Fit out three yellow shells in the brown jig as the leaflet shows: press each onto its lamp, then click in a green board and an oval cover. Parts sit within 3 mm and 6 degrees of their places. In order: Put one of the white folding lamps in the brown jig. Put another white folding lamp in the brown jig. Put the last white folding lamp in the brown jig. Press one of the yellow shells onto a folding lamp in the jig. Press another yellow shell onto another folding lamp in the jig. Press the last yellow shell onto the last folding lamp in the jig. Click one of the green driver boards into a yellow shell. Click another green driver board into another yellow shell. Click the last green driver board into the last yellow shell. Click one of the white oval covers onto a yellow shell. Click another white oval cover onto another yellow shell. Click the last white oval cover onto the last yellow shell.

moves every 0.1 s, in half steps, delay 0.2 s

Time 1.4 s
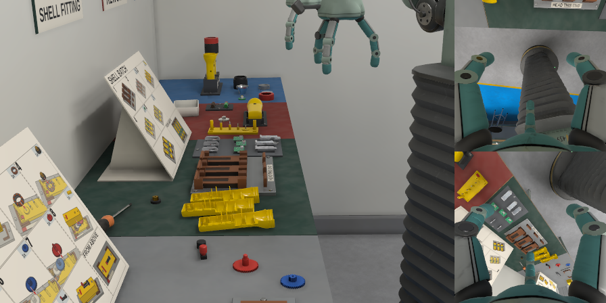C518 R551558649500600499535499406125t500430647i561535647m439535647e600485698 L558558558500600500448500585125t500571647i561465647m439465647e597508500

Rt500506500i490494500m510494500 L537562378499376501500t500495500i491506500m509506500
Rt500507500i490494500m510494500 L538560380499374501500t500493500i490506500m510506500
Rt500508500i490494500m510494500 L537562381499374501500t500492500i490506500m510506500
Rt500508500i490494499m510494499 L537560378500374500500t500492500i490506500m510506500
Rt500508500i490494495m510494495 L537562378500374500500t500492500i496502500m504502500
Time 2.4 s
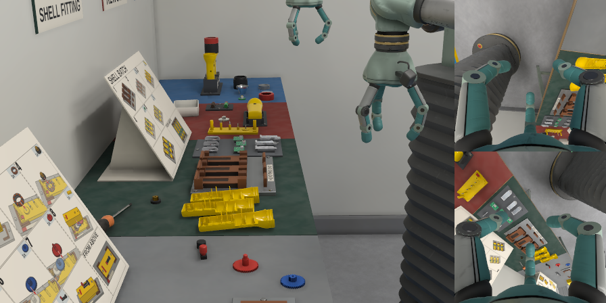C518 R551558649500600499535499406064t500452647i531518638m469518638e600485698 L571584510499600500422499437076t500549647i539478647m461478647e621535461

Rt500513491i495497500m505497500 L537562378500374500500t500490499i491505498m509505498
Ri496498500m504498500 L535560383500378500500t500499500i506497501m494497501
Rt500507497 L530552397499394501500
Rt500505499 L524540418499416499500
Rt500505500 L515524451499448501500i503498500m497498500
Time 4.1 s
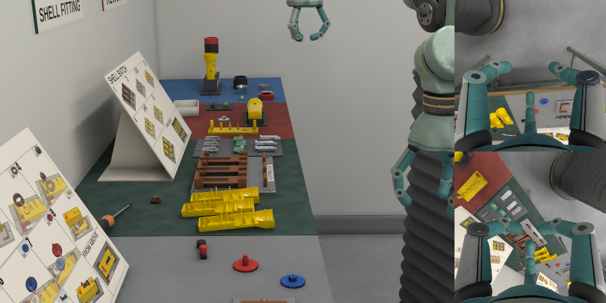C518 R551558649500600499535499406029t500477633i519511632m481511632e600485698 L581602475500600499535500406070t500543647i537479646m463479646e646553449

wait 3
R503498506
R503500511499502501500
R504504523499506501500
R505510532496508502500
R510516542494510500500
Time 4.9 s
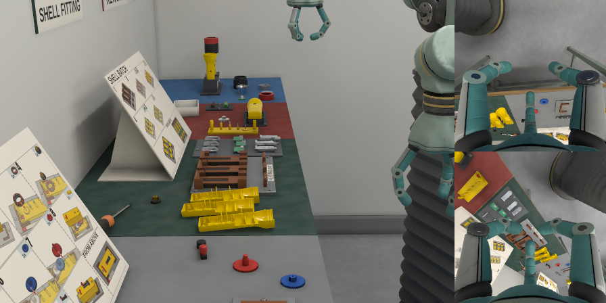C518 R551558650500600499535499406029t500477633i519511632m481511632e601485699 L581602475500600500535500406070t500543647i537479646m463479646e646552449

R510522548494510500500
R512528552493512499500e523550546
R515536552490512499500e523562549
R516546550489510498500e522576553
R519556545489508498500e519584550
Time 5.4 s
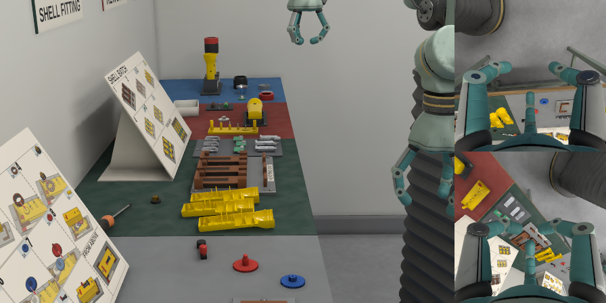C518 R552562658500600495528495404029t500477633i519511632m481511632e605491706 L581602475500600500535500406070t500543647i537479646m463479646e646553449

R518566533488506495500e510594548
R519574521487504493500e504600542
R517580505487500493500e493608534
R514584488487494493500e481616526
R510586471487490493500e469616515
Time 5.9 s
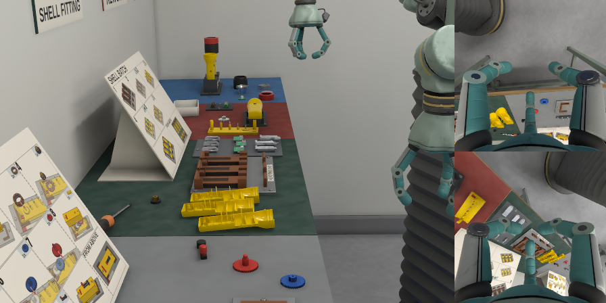C518 R555575666502599486523485404029t500477633i519511632m481511632e610509717 L581601475500600500535500406070t500543647i537479646m463479646e646553449

R507584454487484493500e455620504
R502578439490480493500e443614494
R499570425493476496500
R496562417496472499500e422596469
R494554410499468501500e416582458 Le497498500
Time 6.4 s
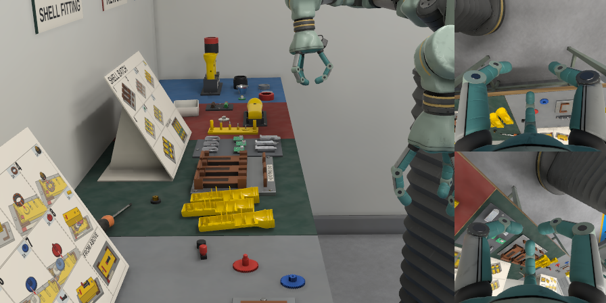C518 R557592658509597477531476408029t500477633i519511632m481511632e605531720 L581601475500600499535500406070t500543647i537479646m463479646e646553449

R492542408502466504500e412566448
R491532407504464507500e409546442
R488522407509462508500e404536433
R487514417510464510500e411516434
R487508425512466511500e417506431
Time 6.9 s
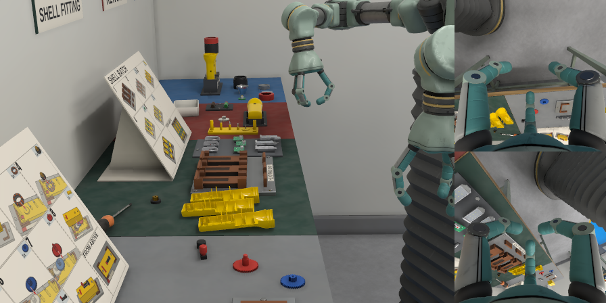C518 R555602641512597480550476417029t500477633i519511632m481511632e589546712 L581602475500600499535500406070t500543647i537479646m463479646e646552449

R488502434513468512500e426492436
R488496442515472514500e433490437
R488492451513474515500e443484444
R489492459512478514500e451480449
R489492468510482512500e460482455
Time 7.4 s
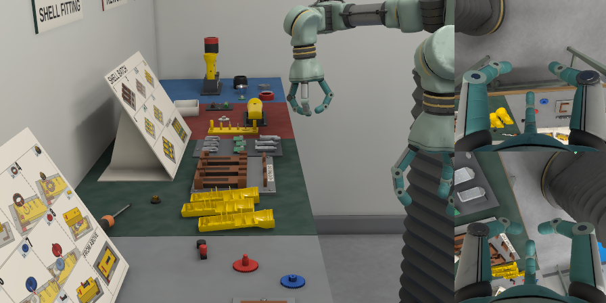C518 R552604627508599491570488429029t500477633i519511632m481511632e573548699 L581602475500600499535500406070t500543647i537479646m463479646e646552449

R489492476510486510500e467480462 Le494508503
R492492482509488508500
hold
R500494494
hold
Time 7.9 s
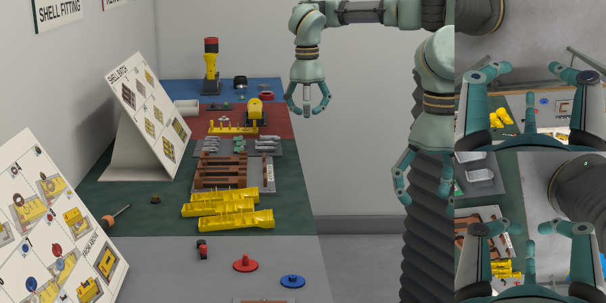C518 R549603621501600499578499437029t500477633i519511632m481511632e565544691 L581602475500600499535500406070t500543647i537479646m463479646e646553449

hold
hold
B501500498
B507499489
B516497474
B527494457
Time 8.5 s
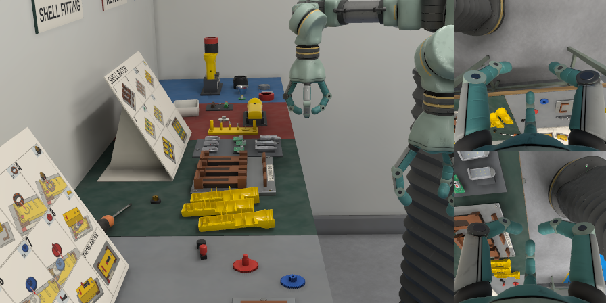C518 R549602621500600500579500438029t500477633i519511632m481511632e564543690 L581602475499600499535500406070t500543647i537479646m463479646e646553449

L492500503500500497500 B535491443
L493500504 B542490433
B545489427
B546489426
B543489430
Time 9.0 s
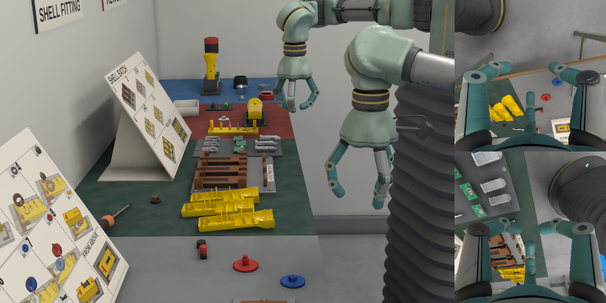C518 R541602637500600500568500427029t500477633i519511632m481511632e567543703 L550602488500600500520500402070t500543647i537479646m463479646e610553453

B538490438
B531492449
B522495464
B511498482
hold
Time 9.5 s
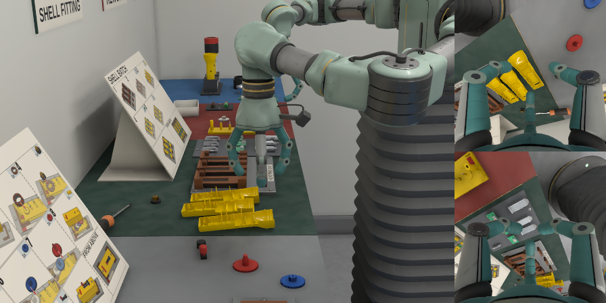C518 R535602663500600499549499413029t500477633i519511632m481511632e576543722 L509602517500600499497499400070t500543647i537479646m463479646e559553468

hold
R504496496
hold
hold
hold
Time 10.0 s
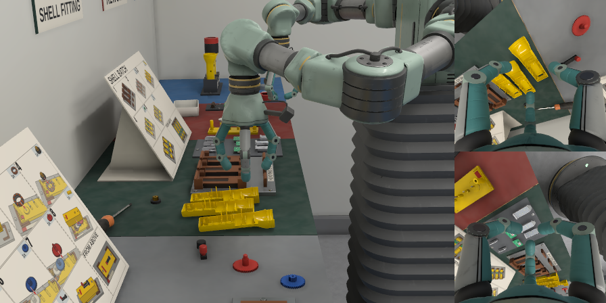C518 R536602666500600500546500411029t500477633i519511632m481511632e577543724 L505601521500600500494500400070t500543647i537479646m463479646e553553470

hold
hold
hold
hold
hold
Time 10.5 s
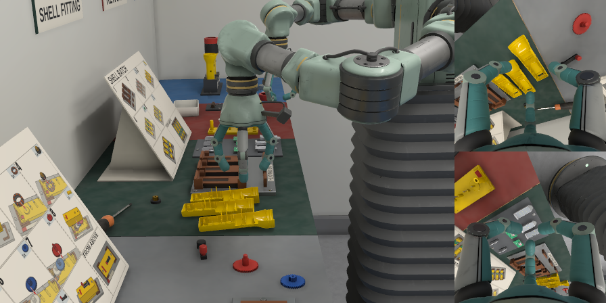C518 R535602667500600500546499411029t500477633i519511632m481511632e577543724 L504602521500600500494500400070t500543647i537479646m463479646e552553471

hold
R501518501
R501542501
R501578501
R499600501
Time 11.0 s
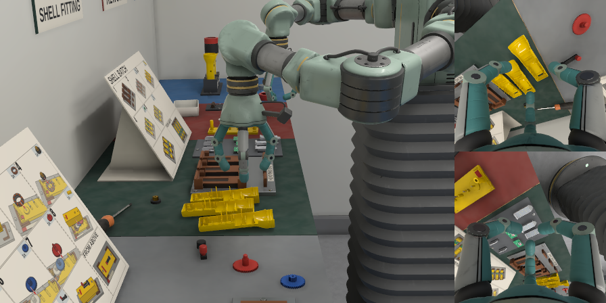C518 R535603667500600500546500411029t500477633i519511632m481511632e577543724 L504602521500600500494500400070t500543647i537479646m463479646e552553471

R500600500
R500584500501498501500
R500552500
hold
hold
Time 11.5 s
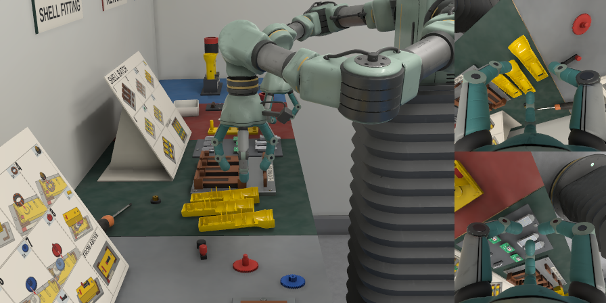C518 R534620667500600500546499411029t500477633i519511632m481511632e577552723 L504602521500600500494500400070t500543647i537479646m463479646e552553471

hold
hold
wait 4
R501514499
R501530499
R501540499
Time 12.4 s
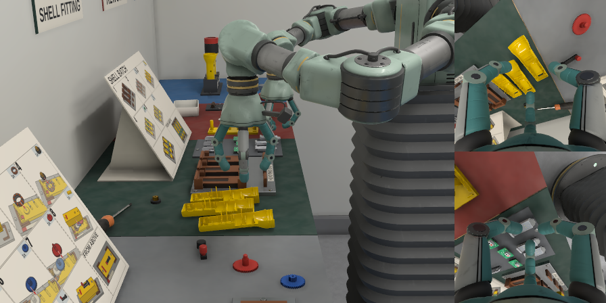C518 R534624667500600500547500412029t500477633i519511632m481511632e577554722 L504602521500600500494500400070t500543647i537479646m463479646e552553471

R503538500
R503524500
R503512500
hold
Rt500504500i497498501m503498501
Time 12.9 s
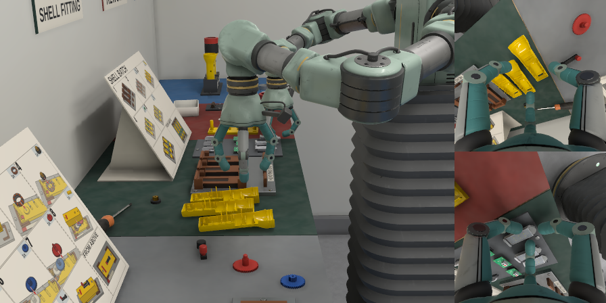C518 R534631667500600500547500412029t500477633i519511632m481511632e577557722 L504602521500600500494500400070t500543647i537479646m463479646e552553471

Rt500505500i496498501m504498501
Ri496498500m504498500
Rt500501499i498499499m502499499
Rt500502498i496498497m504497497
hold
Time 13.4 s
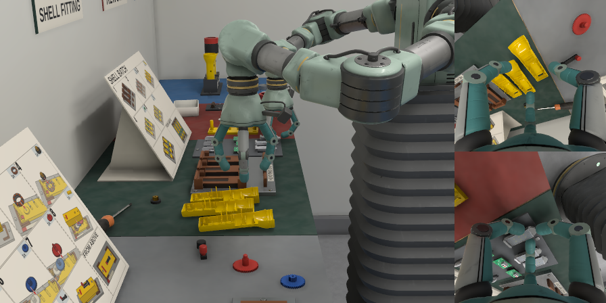C518 R534631667500600500547500412022t500481633i516509633m483510633e577557721 L504602521500600500494500400070t500543647i537479646m463479646e552553471

Rt500503498
hold
Rm503496498
Rt500503499
hold
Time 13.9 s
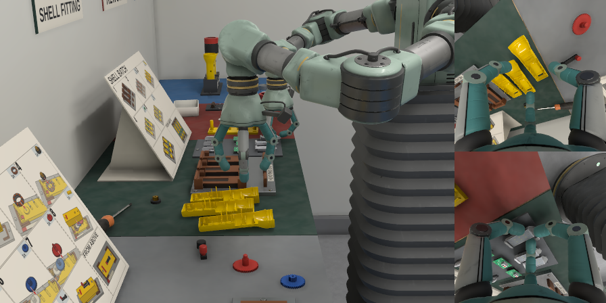C518 R534631667500600500547500412019t500481632i513507630m484510632e577557721 L504602521500600500494500400070t500543647i537479646m463479646e552553471

hold
R501474499
R497454492
R483444460497502500500
R466454422
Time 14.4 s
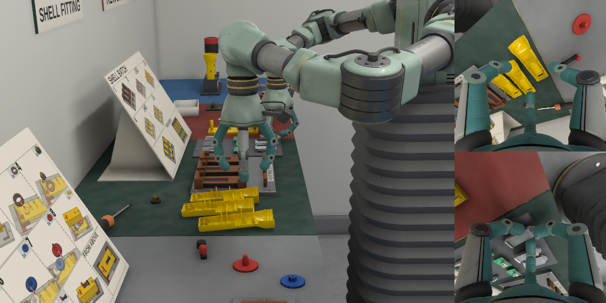C518 R534629667500600500547500412019t500481633i513507630m484510633e577557721 L504602521500600500494500400070t500543647i537479646m463479646e552553471

R451472389496502499500
R444486372496502499500e392512413
R441492366494502500500
R443496365494502500500
R443496365494500500500m502495498
